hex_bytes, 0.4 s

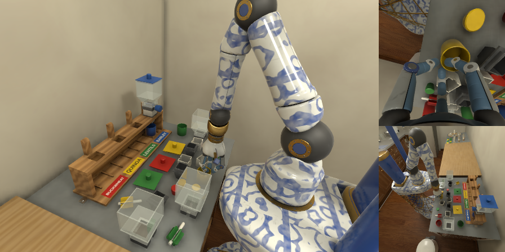R 127 554 599, 0 100 0, -86 0 51, 13, tips 0 -15 146, 13 7 146, -13 7 146. Base. Camera 609, 4 51 86, 100 -7 0

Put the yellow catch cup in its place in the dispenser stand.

7FF800813800800800FFC80083F8017C87D88038397DE802800800800
